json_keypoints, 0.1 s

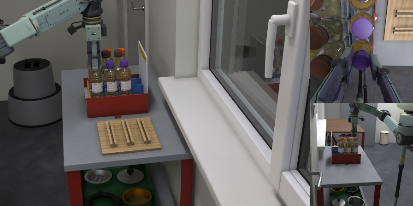R 549 -265 200, 0 0 -100, -25 -97 0, 28. Base. Camera 61 -1822 816, 38 82 -43, 91 -42 0
{"arm": {"points": [548.8, -265.5, 319.9, 554.8, -241.9, 200.0, 543.0, -288.2, 199.8]}, "base": [0.0, 0.0, 0.000]}

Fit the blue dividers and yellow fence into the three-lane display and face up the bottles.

{"arm": {"points": [548.7, -265.5, 329.4, 553.7, -246.2, 209.5, 544.1, -283.8, 209.3]}, "base": [-0.1, 0.0, 0.000]}
